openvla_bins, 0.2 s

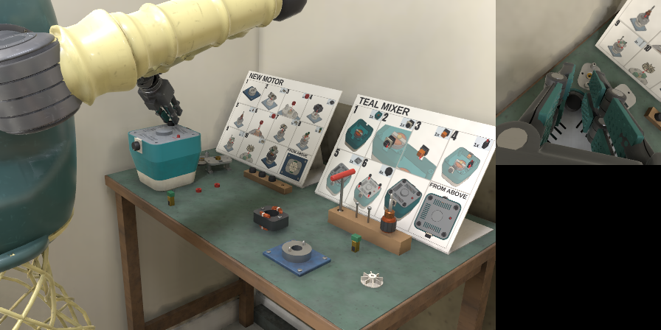R -229 -154 1540, 24 45 86, 93 14 -33, 21. Camera 1383, 0 -94 -35

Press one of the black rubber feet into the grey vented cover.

128 129 128 128 128 128 27
